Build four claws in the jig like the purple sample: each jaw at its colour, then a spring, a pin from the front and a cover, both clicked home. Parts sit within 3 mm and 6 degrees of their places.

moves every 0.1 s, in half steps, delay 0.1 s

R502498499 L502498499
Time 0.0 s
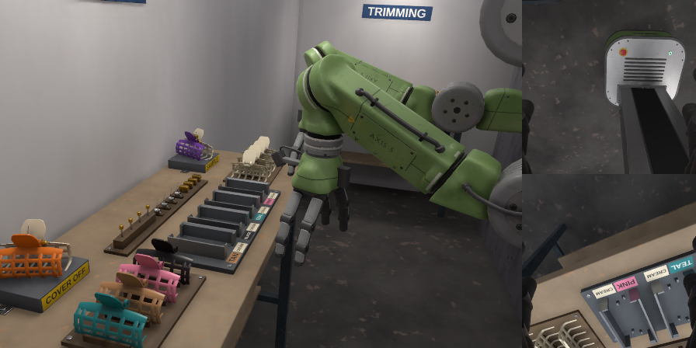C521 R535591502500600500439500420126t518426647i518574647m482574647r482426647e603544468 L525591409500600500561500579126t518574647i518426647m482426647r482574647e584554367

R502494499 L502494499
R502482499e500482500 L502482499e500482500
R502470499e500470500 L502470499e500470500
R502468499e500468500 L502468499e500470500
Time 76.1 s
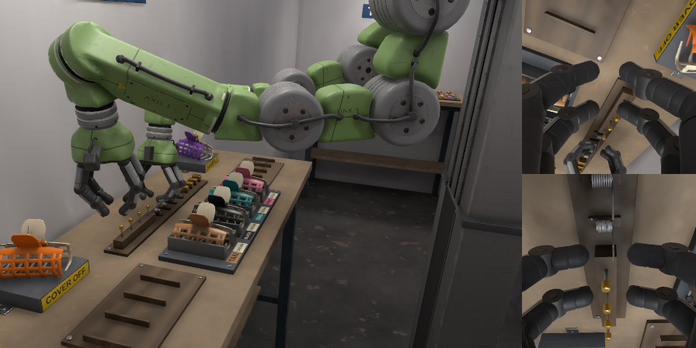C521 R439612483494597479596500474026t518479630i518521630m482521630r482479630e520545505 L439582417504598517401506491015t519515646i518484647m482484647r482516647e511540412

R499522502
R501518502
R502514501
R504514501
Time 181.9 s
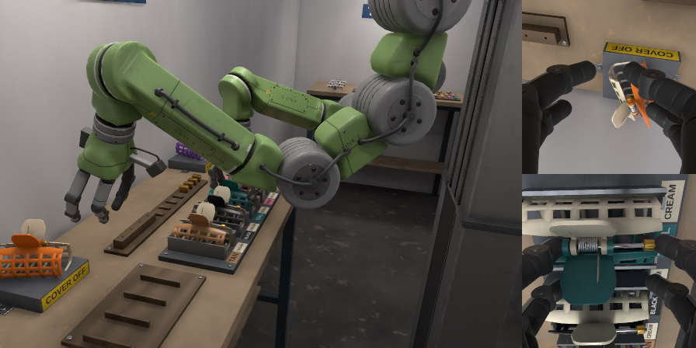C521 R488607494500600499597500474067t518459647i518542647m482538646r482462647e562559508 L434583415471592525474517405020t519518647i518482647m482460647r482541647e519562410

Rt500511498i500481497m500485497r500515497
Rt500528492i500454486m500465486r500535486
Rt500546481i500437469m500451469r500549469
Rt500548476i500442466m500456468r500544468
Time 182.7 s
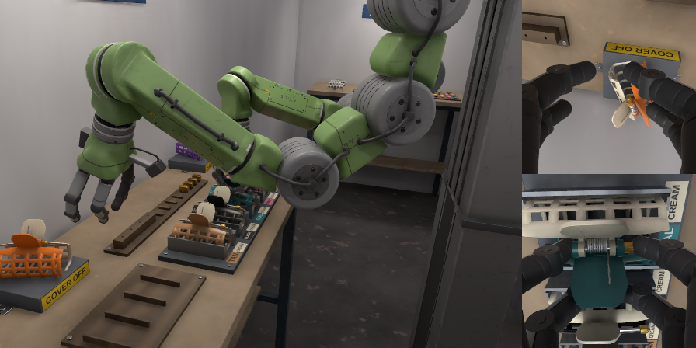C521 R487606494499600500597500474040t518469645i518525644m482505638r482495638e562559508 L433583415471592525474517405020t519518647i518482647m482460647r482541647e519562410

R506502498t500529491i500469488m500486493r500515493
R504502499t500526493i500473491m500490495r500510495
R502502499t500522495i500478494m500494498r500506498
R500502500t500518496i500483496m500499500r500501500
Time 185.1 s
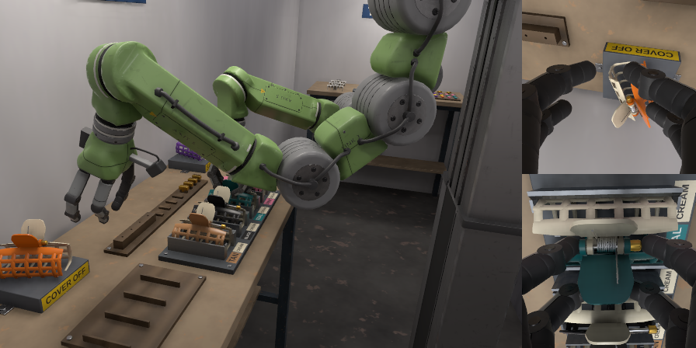C521 R485606495500600499597500474047t518470647i518533647m482513643r482486643e559559508 L434583415471592525474517405020t519518647i518482647m482460647r482541647e519562410

Rt500489500i500510500m500521503r500479503
Rt500485500i500515500m500526503r500474503
Rt500484500i500516500m500527502r500473502
Rt500490500i500510500
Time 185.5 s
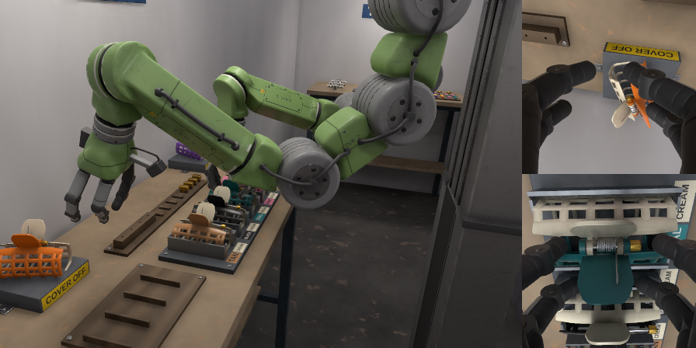C521 R485606495500600499597500474072t518457647i518545647m482535646r482465646e559559508 L434583415471592525474517405020t519518647i518482647m482460647r482541647e519562410

Rt500496500i500504500m500510500r500490500
Ri500499500
Ri500498500m500502500
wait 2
R502494499
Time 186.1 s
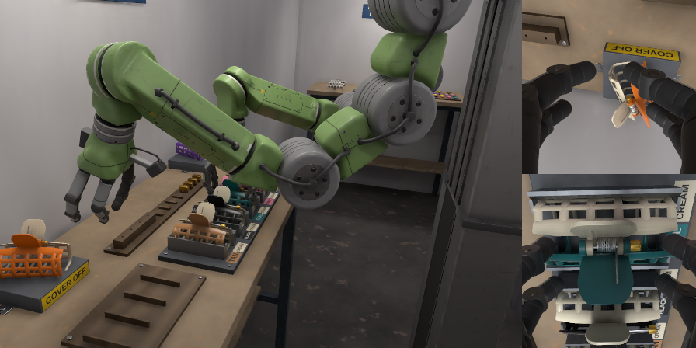C521 R485606495500600499597500474083t518451647i518550647m482548647r482452647e560559508 L434583415471592525474517405020t519518647i518482647m482460647r482541647e519562410

R502474499
R502452501
R502438499
R502436491
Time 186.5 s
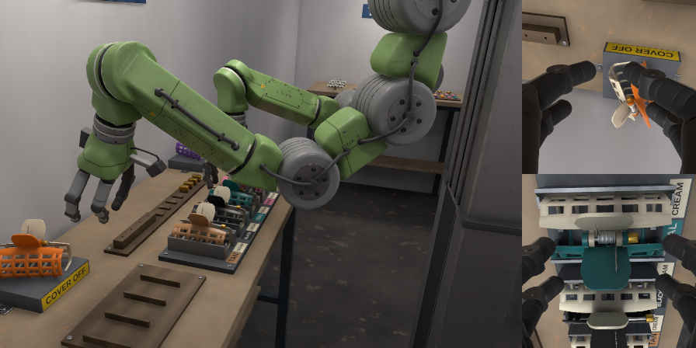C521 R485601494500600499597500474083t518451647i518550647m482548647r482452647e559556508 L434583415471592525474517405020t519518647i518482647m482460647r482541647e519562410

R500454461
R497478428
R494492406
R493498405
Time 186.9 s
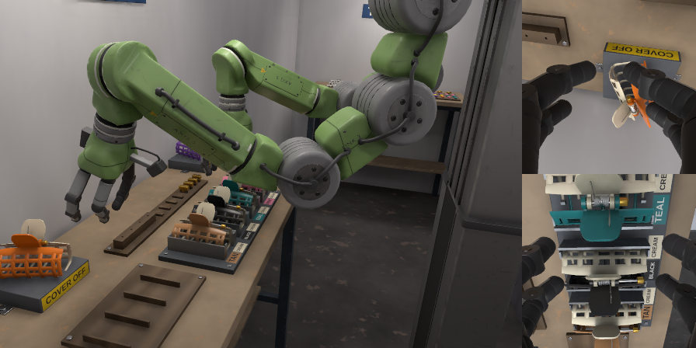C521 R484592486500600499597500474083t518451647i518550647m482548647r482452647e556551505 L434583415471592525474517405020t519518647i518482647m482460647r482541647e519562410

R497508426500500500500
R498516453
R501512479
hold
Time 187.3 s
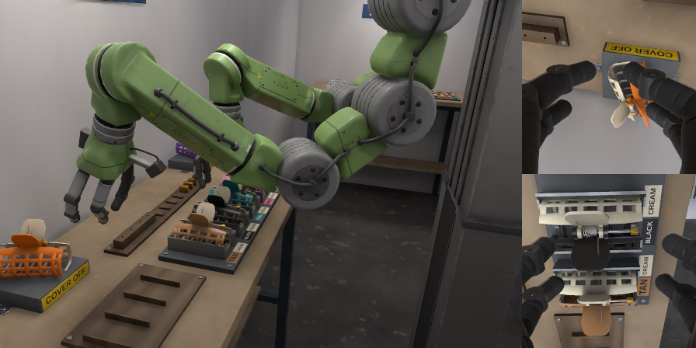C521 R482594470500600501597500474083t518451647i518550647m482548647r482452647e551552499 L434583414471592525474517405020t519518647i518482647m482460647r482541647e519562410

hold
hold
hold
hold
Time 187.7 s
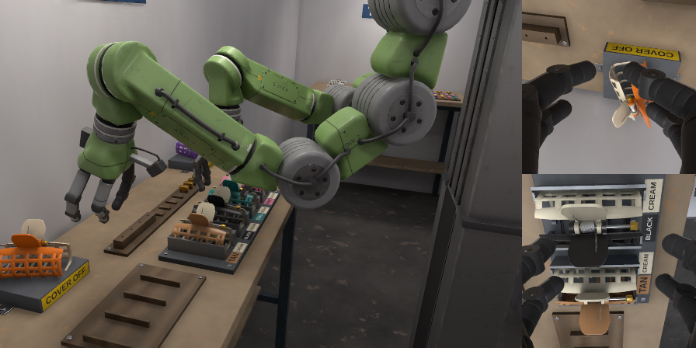C521 R483594469500600500597500474083t518451647i518550647m482548647r482452647e551552498 L434583415471592525474517405020t519518647i518482647m482460647r482541647e519562410

R499512502
R497526503
R497532503501500502500
R497530503
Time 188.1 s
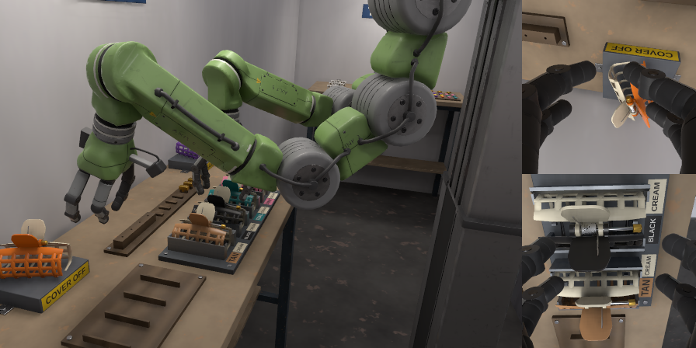C521 R482597469500600500597500474083t518451647i518550647m482548647r482452647e551554499 L434583414471592525474517405020t519518647i518482647m482460647r482541647e519562410

R501528502
R501526502
R502524501
R502522501
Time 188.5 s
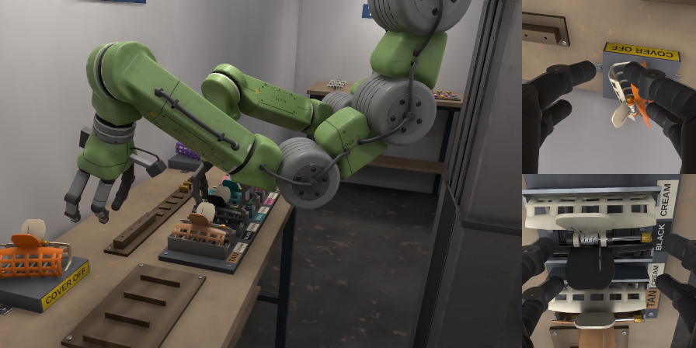C521 R481603469500600500597500474083t518451647i518550647m482548647r482452647e551557499 L434583415471592525474517405020t519518647i518482647m482460647r482541647e519562410

R502512501
hold
R502500501
hold
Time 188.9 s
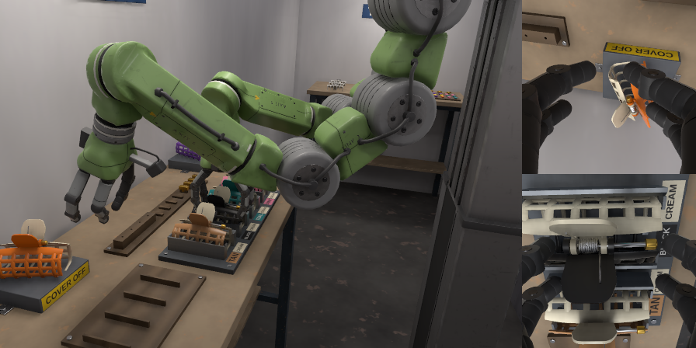C521 R481606469499600500596501474083t518451647i518550647m482548647r482452647e551559499 L434583415471592525474517405020t519518647i518482647m482460647r482541647e519562410

Rt500503500i500498500m500497500r500503500
Rt500509500i500493500m500491500r500508500
Rt500512500i500489500m500488500r500512500
Ri500489500m500488500r500512500
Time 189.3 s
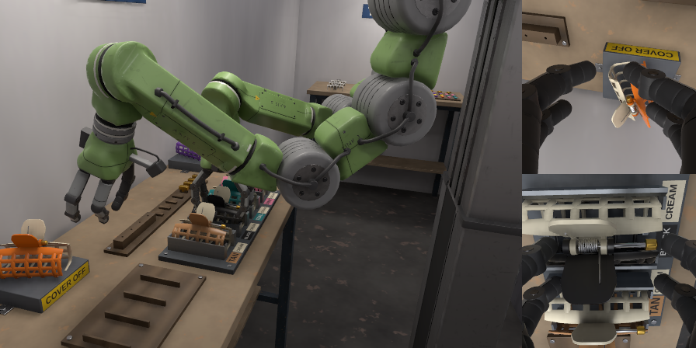C521 R481607469499600500597501474078t518454647i518548647m482546647r482454647e551559499 L434583415471592525474517405020t519518647i518482647m482460647r482541647e519562410

Rt500507500i500501500m500488500r500512500
Rt500498499m500488500r500512500
Rt500511498i500482497m500485497r500515497
Rt500528492i500454487m500465486r500535486
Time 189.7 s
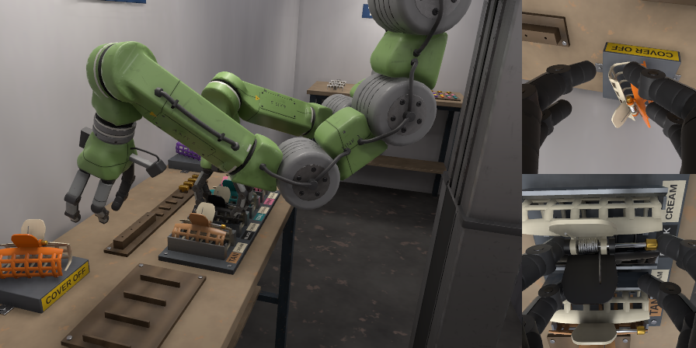C521 R481607469499600500597501474069t518460647i518545647m482531647r482469647e551559499 L434583415471592525474517405020t519518647i518482647m482460647r482541647e519562410

Rt500546481i500437469m500451468r500550468
Rt500549476i500441465m500456467r500544467
Rt500550472i500451468m500468476r500532476
Rt500545479i500455475m500471483r500530482
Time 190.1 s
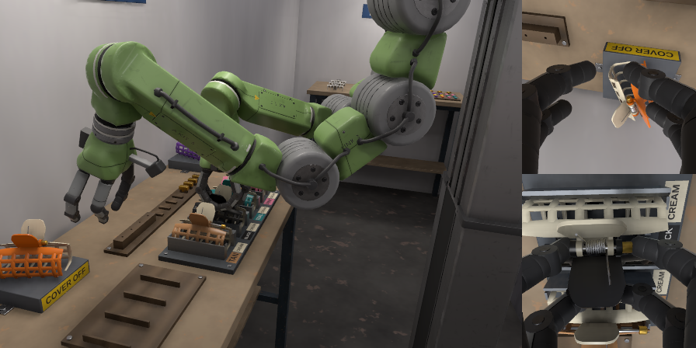C521 R480607470499600500597501474040t518468645i518524643m482505636r482495636e551559499 L433583415471592525474517405020t519518647i518482647m482460647r482541647e519562410

Rt500539485i500461482m500477489r500523489
R506500500t500533489i500468487m500483492r500517492
Rt500530491i500471489m500486493r500514493
R504502501t500526493i500475491m500490495r500511495
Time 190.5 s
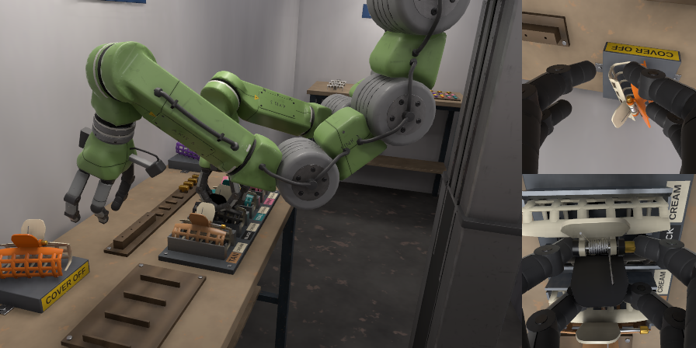C521 R480606470499600500597501474040t519470645i518526645m482505639r482495640e551558499 L433583415471592525474517405020t519518647i518482647m482460647r482541647e519562410

R502502499t500522495i500480494m500494498r500506498
R500502500t500518496i500484496m500499500r500502500
R499500502t499514497i500489498m500503502r500497501
R499500502t499511498i500493499m500507502r500493502
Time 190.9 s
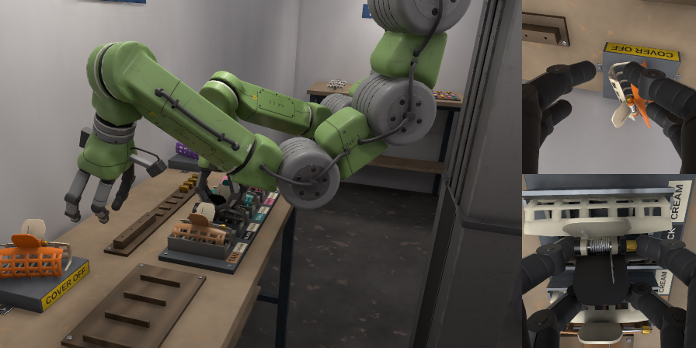C521 R480606470499600500597501474041t519470646i518527646m482506641r482494641e550558499 L434583415471592525474517405020t519518647i518482647m482460647r482541647e519562410

R497500503t500508499i500495499m500509503r500491503
R497500503t500505499i500496499m500510503r500490503
R499500502t500504499i500497500m500508503r500492503
R499500502t500503499i500497500m500506502r500494502
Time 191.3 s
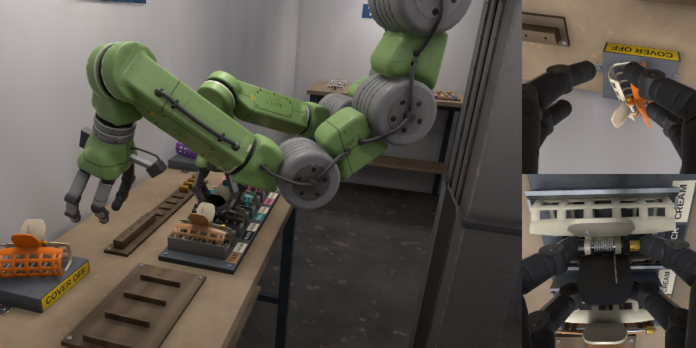C521 R479606470500600500597500474043t518472647i518531646m482515644r482485644e549558499 L434583415471592525474517405020t519518647i518482647m482460647r482541647e519562410

Rt500505499i500495500m500502501r500498501
Rt500507499i500491499m500497499r500503499
Rt500508498i500488498m500494498r500506498
Ri500489498m500495498r500505498
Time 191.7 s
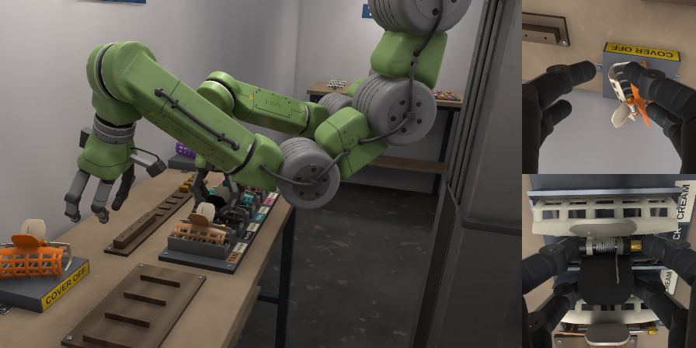C521 R478607470500600500597500474043t518472647i518532647m482519645r482481646e549558499 L434583415471592525474517405020t519518647i518482647m482460647r482541647e519562410

Rt500505499i500492499m500500499r500500499
R502498501t500503499i500494499m500504501r500496501
Rt500502499i500495499m500506502r500494502
Rt500502499i500497499m500504501r500496501
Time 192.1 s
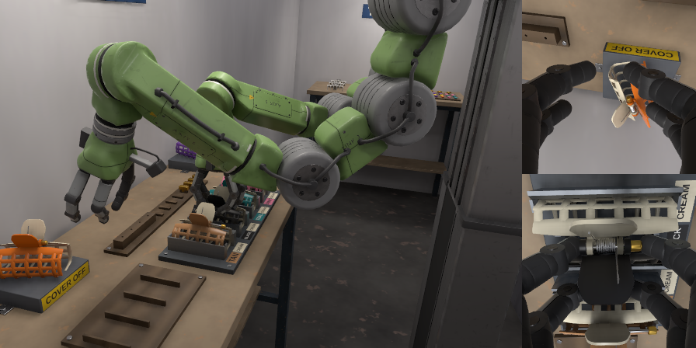C521 R478607470500600500597500474043t518472647i518532647m482516644r482484644e549558499 L434583415471592525474517405020t519518647i518482647m482460647r482541647e519562410

Rt500501500i500499500m500499500r500501500
Rt500500501i500501500m500497498r500503498
Rt500499500i500501500m500498499r500502499
Rt500498500i500502500m500500499r500500499
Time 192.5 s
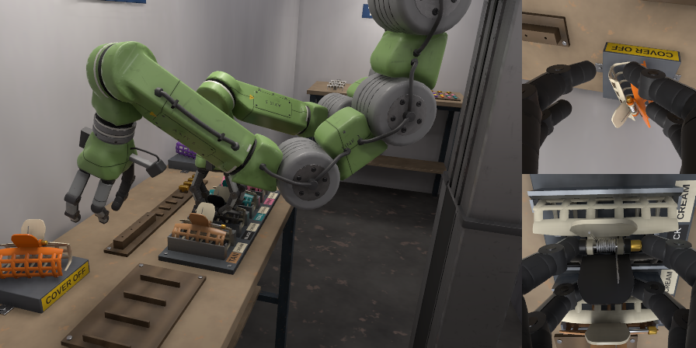C521 R478607470500600500597501474046t518471647i518533647m482517644r482483644e549558499 L434583415471592525474517405020t519518647i518482647m482460647r482541647e519562410

Rt500498499i500502500m500502500r500498500
Rt500495500i500505500m500508501r500492501
Rt500490500i500510500m500518502r500482502
Rt500486500i500515500m500524502r500476502
Rt500485500i500516500m500524502r500476502
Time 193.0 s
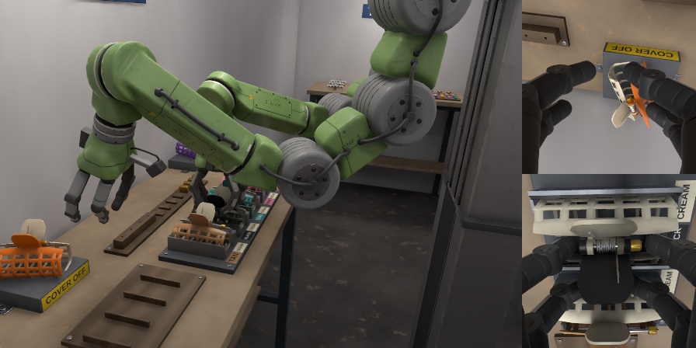C521 R478607470499600500597501474057t518465647i518538647m482524645r482475645e549558499 L434583415471592525474517405020t519518647i518482647m482460647r482541647e519562410

Rt500491500i500510500
Ri500503500
Rt500499500i500498500
hold
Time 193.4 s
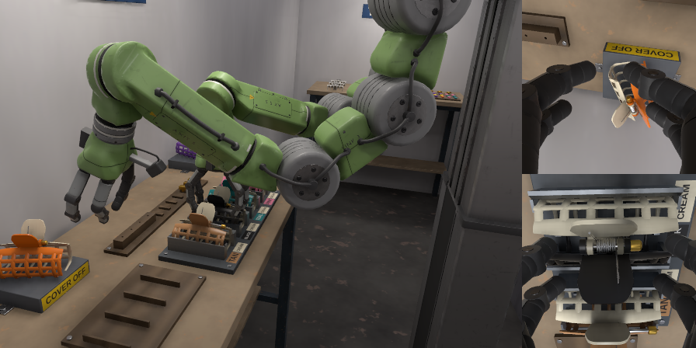C521 R478607470499600500597501474084t518452647i518552647m482547647r482453647e549558499 L434583415471592525474517405020t519518647i518482647m482460647r482541647e519562410

Rm500501500
hold
R502496501
R502480501
R502460501
R502448501
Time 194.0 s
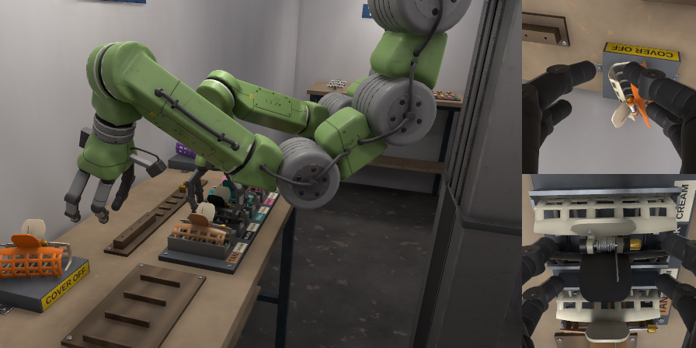C521 R478605470499600500597501474082t518451647i518550647m482548647r482452647e549557499 L434583415471592525474517405020t519518647i518482647m482460647r482541647e519562410

R503446497
R502450483
R499460465
R497478441
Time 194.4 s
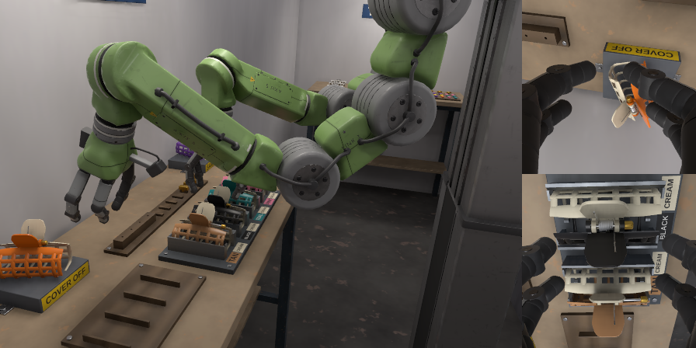C521 R478594469499600500596501474082t518451647i518550647m482548647r482452647e547552497 L434583415471592525474517405020t519518647i518482647m482460647r482541647e519562410

R496494422
R496498416
R496500424
R498508447
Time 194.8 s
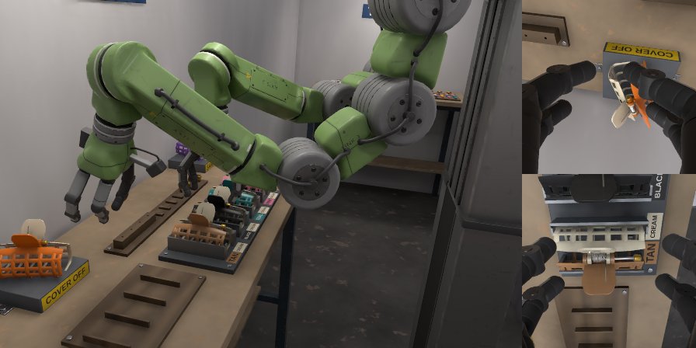C521 R477592453500600501597500474082t518451647i518550647m482548647r482452647e542549490 L434583415471592525474517405020t519518647i518482647m482460647r482541647e519562410

R500514469
R503510487498500501500
hold
hold
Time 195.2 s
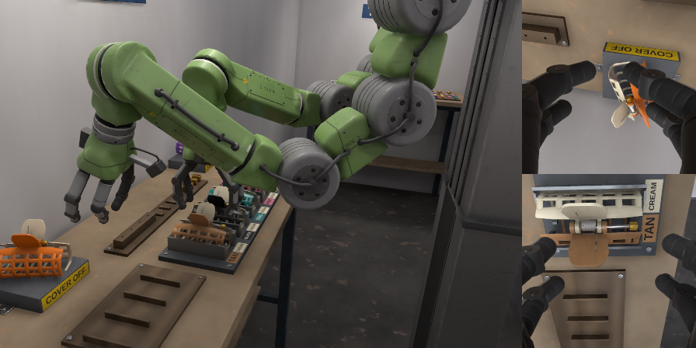C521 R476594445500600501596500474082t518451647i518550647m482548647r482452647e540549485 L434583415471592525474517405020t519518647i518482647m482460647r482541647e519562410

hold
R499512502
R495526503
R495532503
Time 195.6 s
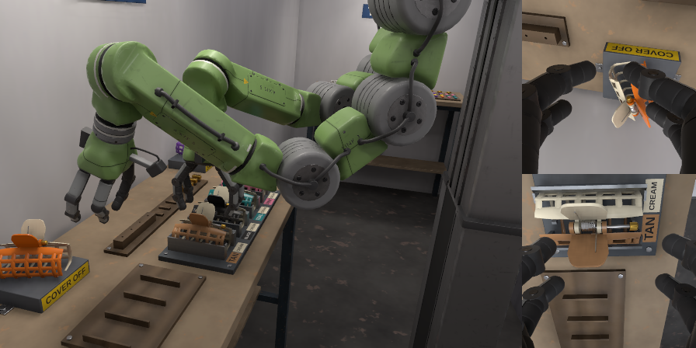C521 R476595445500600500597500474082t518451647i518550647m482548647r482452647e540550485 L434583415471592525474517405020t519518647i518482647m482460647r482541647e519562410

R497530503
R499528504
R501524502498500501500
R502524501
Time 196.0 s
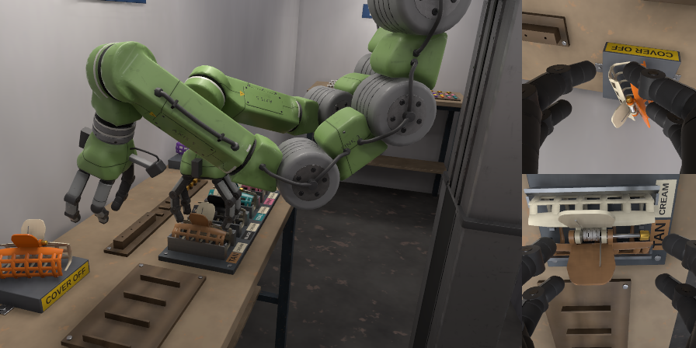C521 R474602445500600500597500474082t518451647i518550647m482548647r482452647e539552486 L434583415471592525474517405020t519518647i518482647m482460647r482541647e519562410

R504522501
R504514501
hold
hold
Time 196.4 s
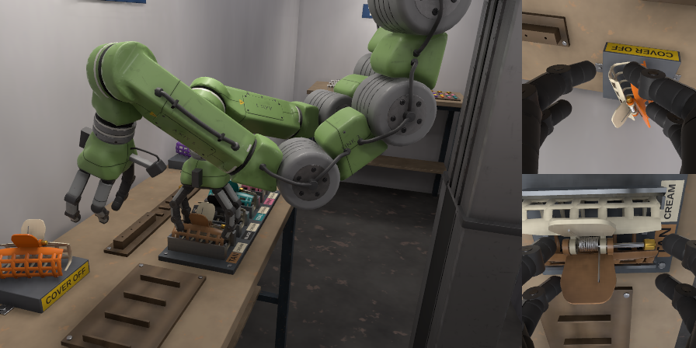C521 R475606445500600500596500474082t518451647i518550647m482548647r482452647e540554486 L434583415471592525474517405020t519518647i518482647m482460647r482541647e519562410

hold
hold
hold
R503498503
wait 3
Rt500505500i500495500m500495500r500505500
R501498502t500511500i500490500m500489500r500510500
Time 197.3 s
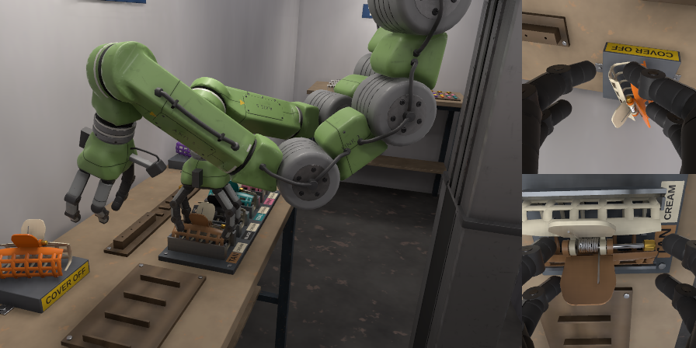C521 R475606445500600499596500474082t518451647i518550647m482548647r482452647e540554486 L434583415471592525474517405020t519518647i518482647m482460647r482541647e519562410

Rt500511500i500489500m500489500r500511500
Rt500509500i500489500m500488500r500512500
Rt500498500i500501500m500488500r500512500
Rt500500499i500500499m500492500r500508500
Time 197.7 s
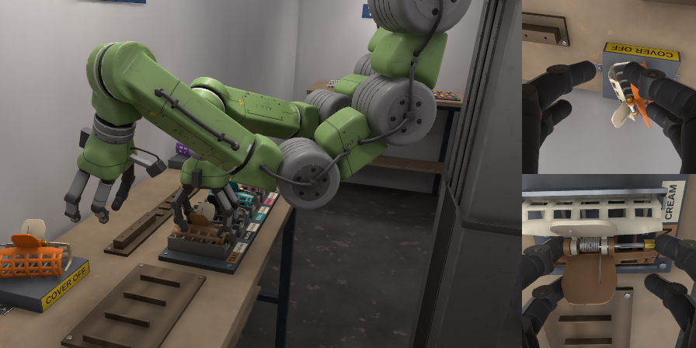C521 R474606446500600499597500474066t518460647i518542647m482537647r482463647e540554486 L434583415471592525474517405020t519518647i518482647m482460647r482541647e519562410

Rt500513498i500482497m500485496r500515496
Rt500533491i500454486m500463484r500537484
Rt500548479i500437467m500448465r500553465
Rt500549475i500441464m500455467r500545467
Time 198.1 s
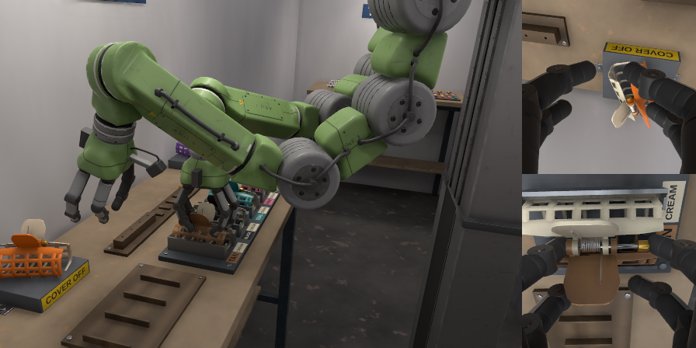C521 R474606446500600500597500474053t518464646i518534646m482517643r482483643e540554486 L434583415471592525474517405020t519518647i518482647m482460647r482541647e519562410

Rt500548475i500449467m500467477r500533477
Rt500543481i500455475m500473485r500527485
Rt500537486i500462482m500479490r500521490
R508500500t500531490i500469488m500485493r500515493
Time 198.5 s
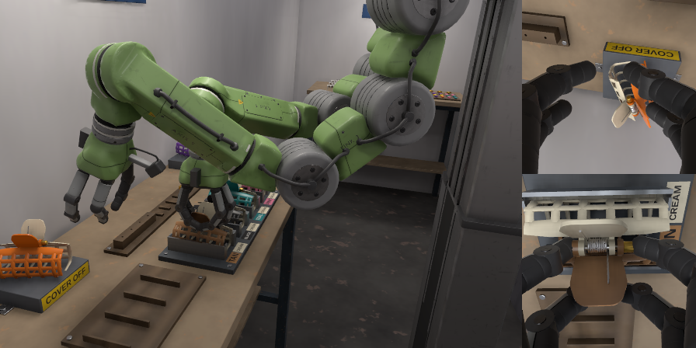C521 R473606446499600500597501474040t518469645i518525644m482505638r482495638e540554486 L433583415471592525474517405020t519518647i518482647m482460647r482541647e519562410

R506500500t500527492i500473490m500489495r500511495
R504502501t500523494i500477493m500493497r500507497
R502502501t500519496i500482495m500498499r500502499
R501502502t500516497i500486497m500501501r500498501
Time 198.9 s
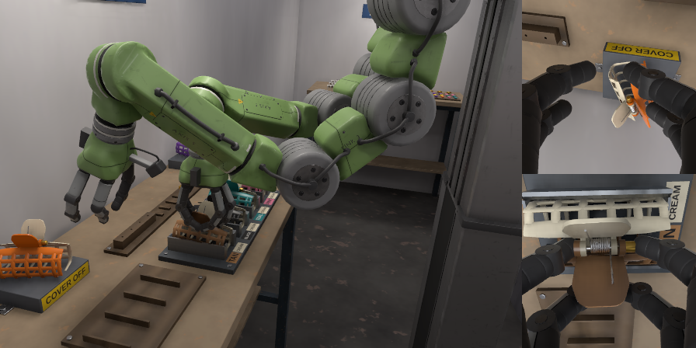C521 R473606446499600500597501474041t518470646i518527645m482506640r482495640e540554486 L434583415471592525474517405020t519518647i518482647m482460647r482541647e519562410

R499500502t500513498i500490498m500505502r500495502
R497500503t500510498i500493498m500508503r500492503
R497500503t500507498i500494499m500510503r500491503
R497500503t500505499i500495499m500509503r500491503
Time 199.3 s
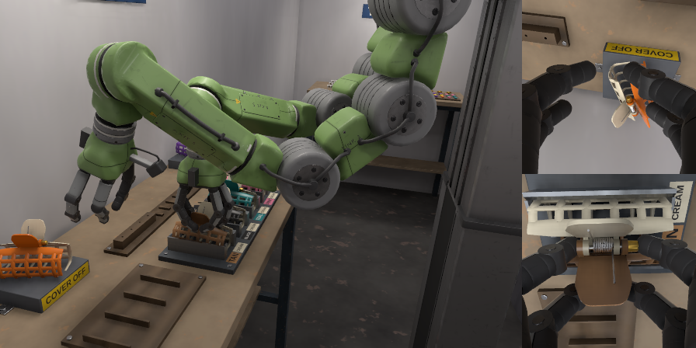C521 R472606446500600500597500474042t518471647i518530646m482510642r482490642e538553486 L434583415471592525474517405020t519518647i518482647m482460647r482541647e519562410

Rt500504499i500496499m500507502r500493502
R501498502t500505499i500493499m500502501r500497501
Rt500509498i500488498m500495499r500505499
Rt500513497i500482496m500489496r500511496
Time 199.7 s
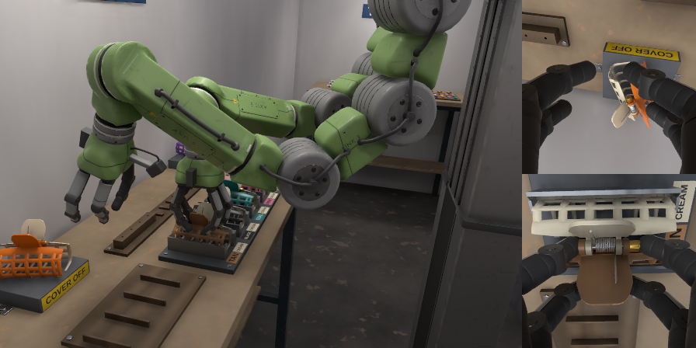C521 R472606446500600500597500474043t518471646i518531646m482519645r482481645e538553486 L434583415471592525474517405020t519518647i518482647m482460647r482541647e519562410

hold
Ri500484496m500495498r500505498
Rt500509498i500487498m500503502r500497502
Rt500507499i500490499m500507503r500493503
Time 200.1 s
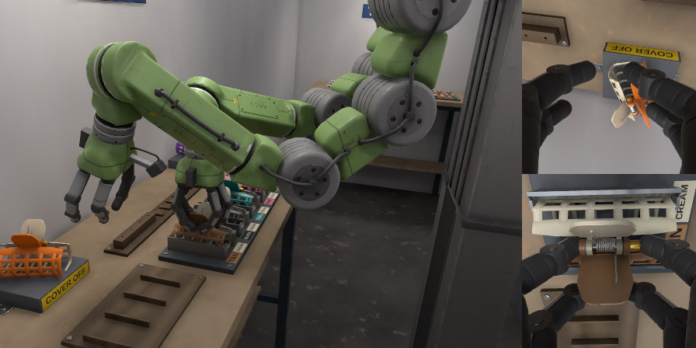C521 R472606446500600499597500474042t518473646i518531646m482509642r482491642e538553486 L434583415471592525474517405020t519518647i518482647m482460647r482541647e519562410

Rt500506499i500492499m500508503r500492503
Rt500503499i500496499m500501500r500499500
Rt500500499i500499500m500495498r500505498
Rt500499500i500501500m500495498r500505498
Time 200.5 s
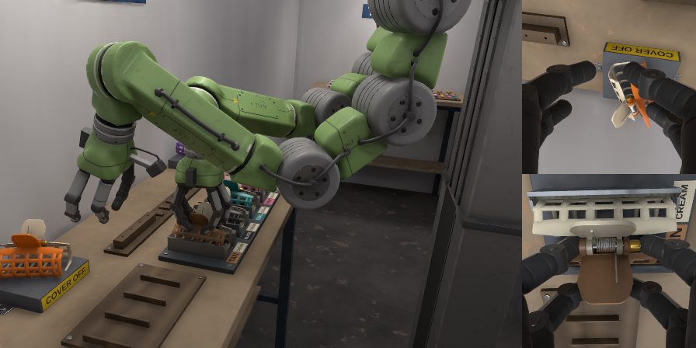C521 R472606446500600499597500474043t518472647i518531647m482516645r482484645e538553486 L434583415471592525474517405020t519518647i518482647m482460647r482541647e519562410

Rt500499500i500501500m500498499r500502499
Rt500498500i500502500m500502500r500498500
Rt500497500i500502500m500503500r500497500
Rt500492500i500508500m500516502r500484502
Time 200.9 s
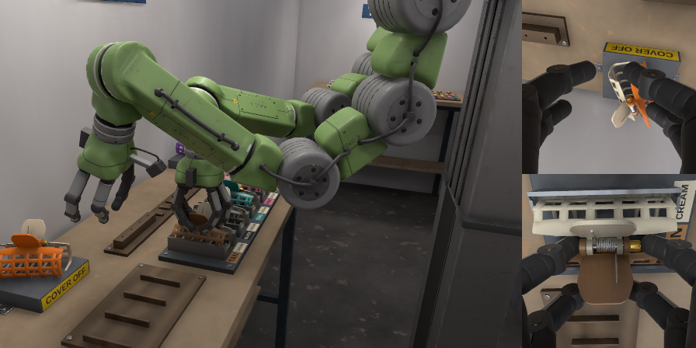C521 R472606446500600500597500474047t518470647i518533647m482512643r482488643e538553486 L434583415471592525474517405020t519518647i518482647m482460647r482541647e519562410

Rt500488500i500512500m500525503r500475503
Rt500491500i500509500m500523503r500477503
Rt500497500i500504500m500515502r500485502
Ri500499500m500507501
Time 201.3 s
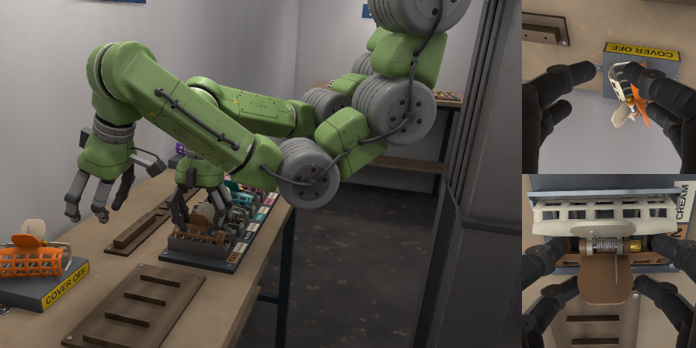C521 R472606446500600500597500474068t518459647i518543647m482533646r482467646e538553486 L434583415471592525474517405020t519518647i518482647m482460647r482541647e519562410

Ri500497500r500497500
Rm500502500r500498500
hold
R502486501
R502464501
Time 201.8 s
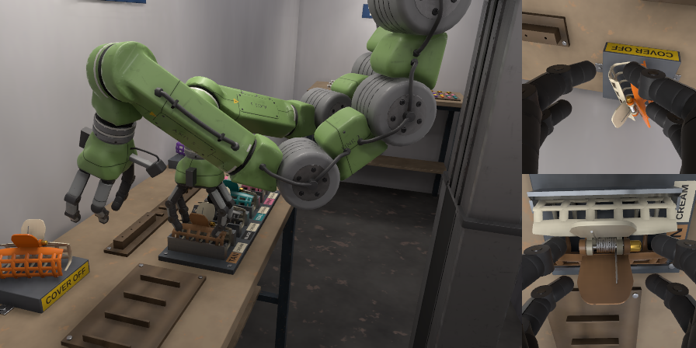C521 R472606446500600500597500474065t518460647i518541647m482540647r482460647e538553486 L434583415471592525474517405020t519518647i518482647m482460647r482541647e519562410

R502446501
R503436503
R497444519
R487462551
